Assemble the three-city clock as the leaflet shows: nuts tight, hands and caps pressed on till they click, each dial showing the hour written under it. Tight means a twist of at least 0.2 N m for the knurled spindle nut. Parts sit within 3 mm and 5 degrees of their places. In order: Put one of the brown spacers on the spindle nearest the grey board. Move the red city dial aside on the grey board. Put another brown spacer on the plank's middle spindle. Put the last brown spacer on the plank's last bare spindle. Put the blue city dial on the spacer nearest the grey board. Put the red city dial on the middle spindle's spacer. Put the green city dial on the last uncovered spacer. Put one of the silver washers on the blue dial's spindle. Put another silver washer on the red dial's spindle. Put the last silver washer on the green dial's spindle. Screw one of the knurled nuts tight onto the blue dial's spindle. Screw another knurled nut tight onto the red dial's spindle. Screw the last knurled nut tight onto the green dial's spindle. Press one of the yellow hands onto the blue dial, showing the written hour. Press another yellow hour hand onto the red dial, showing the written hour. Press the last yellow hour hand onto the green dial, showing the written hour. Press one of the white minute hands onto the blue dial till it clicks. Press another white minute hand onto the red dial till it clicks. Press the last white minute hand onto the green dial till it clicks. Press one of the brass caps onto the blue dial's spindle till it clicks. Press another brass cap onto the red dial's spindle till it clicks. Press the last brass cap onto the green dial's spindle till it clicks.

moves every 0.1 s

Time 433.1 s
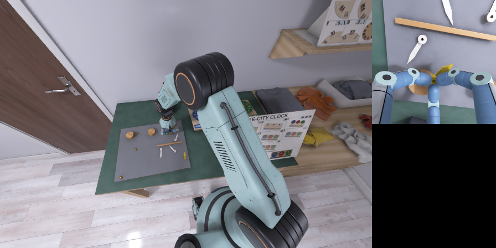C556 R474671353500600500402500519008t500487632i510506632m490505632e509544307 E493556

R541483519500508500500
R547489522500510500500i497498498m502499499
R548492523499511499500
R548492523500511499500
R548493523500512500500
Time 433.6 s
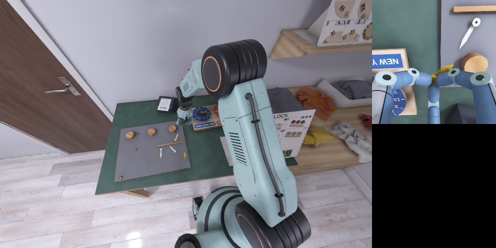C556 R500665365500600500408500538008t500487632i510506632m490505632e523539310 E493556

R548493522500513500500
R549493523500513499500i498497498
R548493523500513499500
R549493523500513499500
R548493523500513499500
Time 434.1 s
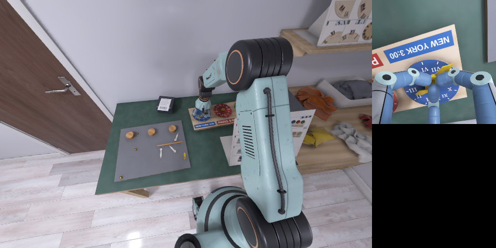C556 R527661378500600499420500560008t500487632i511506632m490505632e537539315 E493556

R549493523501514499500
R548493523501513500500
R548493523500512500500
R548493523500512499500
R547494523500512499500
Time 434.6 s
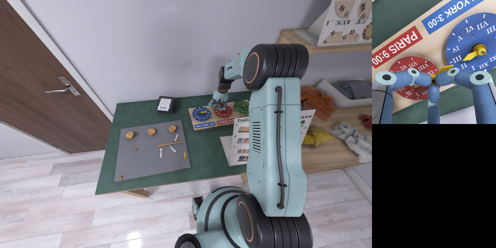C556 R554657391500600499437500577008t500487632i511505632m490505632e551543319 E493556

R542496520500510500500
R535500516501509500500
R521505510501508499500
R508508504500507499500
R501507501
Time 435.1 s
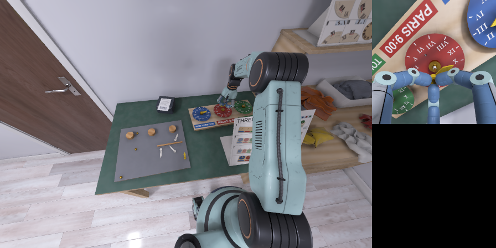C556 R567659396500600499449501586008t500487632i511505632m490505632e558550323 E493556

hold
R500500500501500500500
hold
hold
hold
R500502501500499500500
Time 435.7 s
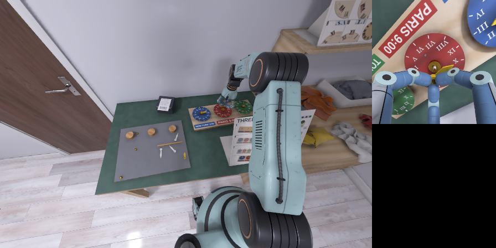C556 R567659396500600500449500586008t500487632i511505632m490505632e558550323 E493556

R499504501500497500500
R499505502500496500500
R499505502500497500500
R500506501500498500500
R500506500
